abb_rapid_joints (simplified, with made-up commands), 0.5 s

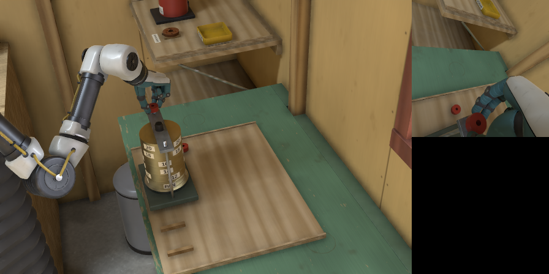R joints 11 25 121 26 -92 8, 460 -305 1031, 0 0 -100, 99 10 0, 22, tips 15 27 124, 24 65 125, 6 65 126, -10 40 62, -21 40 55. Torso joints 452. Base. Camera -370 -1209 1820, 60 53 -60, 62 -79 -7
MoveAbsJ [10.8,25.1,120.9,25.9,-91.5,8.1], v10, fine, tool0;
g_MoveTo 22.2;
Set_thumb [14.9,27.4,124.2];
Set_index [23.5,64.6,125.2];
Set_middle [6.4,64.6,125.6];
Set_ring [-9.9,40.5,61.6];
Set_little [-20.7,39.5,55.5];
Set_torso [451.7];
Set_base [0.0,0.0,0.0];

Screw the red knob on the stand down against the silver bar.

MoveAbsJ [18.2,-0.5,110.4,-28.0,-100.8,36.3], v500, fine, tool0;
g_MoveTo 7.2;
Set_thumb [16.8,45.9,119.1];
Set_index [21.8,54.7,122.3];
Set_middle [6.0,53.6,121.4];
Set_ring [-9.8,41.4,57.3];
Set_little [-20.7,39.2,52.5];
Set_base [-0.1,0.0,0.0];
